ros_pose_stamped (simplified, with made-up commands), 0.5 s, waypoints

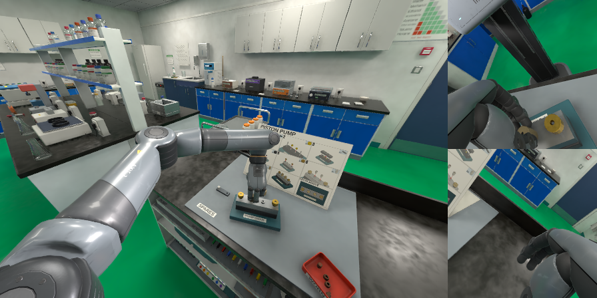R 489 -414 223, 0 1 -100, 97 -22 0, 56, tips 17 11 124, 27 83 125, 6 83 124, -16 83 121. L 554 100 115, 8 1 -100, 94 33 8, 10, tips 21 -31 123, 24 -57 124, 6 -58 124, -13 -42 57. Base. Camera 132 36 583, 78 34 -52, 40 -92 0
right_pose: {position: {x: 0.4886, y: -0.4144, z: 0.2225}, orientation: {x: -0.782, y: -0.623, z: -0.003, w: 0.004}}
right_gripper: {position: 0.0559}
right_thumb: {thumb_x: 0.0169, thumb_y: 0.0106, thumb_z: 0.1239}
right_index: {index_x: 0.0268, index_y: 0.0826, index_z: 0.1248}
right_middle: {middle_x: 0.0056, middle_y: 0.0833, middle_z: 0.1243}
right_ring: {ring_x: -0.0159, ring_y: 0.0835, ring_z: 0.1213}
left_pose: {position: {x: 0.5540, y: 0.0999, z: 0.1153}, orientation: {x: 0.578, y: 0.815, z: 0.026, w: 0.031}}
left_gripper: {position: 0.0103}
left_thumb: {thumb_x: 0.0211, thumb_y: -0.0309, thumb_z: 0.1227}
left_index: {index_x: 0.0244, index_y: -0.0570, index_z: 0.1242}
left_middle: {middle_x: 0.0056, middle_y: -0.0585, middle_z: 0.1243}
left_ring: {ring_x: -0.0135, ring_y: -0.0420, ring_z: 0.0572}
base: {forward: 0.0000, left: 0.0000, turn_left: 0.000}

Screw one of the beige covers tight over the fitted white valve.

right_pose: {position: {x: 0.4890, y: -0.4144, z: 0.2220}, orientation: {x: -0.782, y: -0.624, z: -0.003, w: 0.004}}
right_gripper: {position: 0.0557}
right_thumb: {thumb_x: 0.0170, thumb_y: 0.0106, thumb_z: 0.1239}
right_index: {index_x: 0.0270, index_y: 0.0825, index_z: 0.1248}
right_middle: {middle_x: 0.0056, middle_y: 0.0831, middle_z: 0.1242}
right_ring: {ring_x: -0.0154, ring_y: 0.0837, ring_z: 0.1213}
left_pose: {position: {x: 0.5565, y: 0.1013, z: 0.1139}, orientation: {x: 0.779, y: 0.625, z: 0.024, w: 0.041}}
left_gripper: {position: 0.0000}
left_thumb: {thumb_x: 0.0205, thumb_y: -0.0700, thumb_z: 0.1026}
left_index: {index_x: 0.0224, index_y: -0.0344, index_z: 0.1136}
left_middle: {middle_x: 0.0056, middle_y: -0.0375, middle_z: 0.1113}
left_ring: {ring_x: -0.0135, ring_y: -0.0430, ring_z: 0.0562}
